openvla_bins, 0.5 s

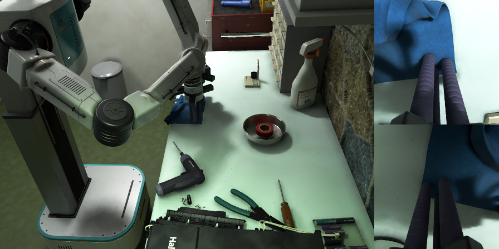R 33 -27 1342, 8 79 60, -82 -30 50, 16. L 48 -111 1450, 8 79 61, 9 -61 79, 16. Camera 808, -7 -79 -61

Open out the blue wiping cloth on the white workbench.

79 128 133 128 128 128 35 80 129 133 128 128 128 35
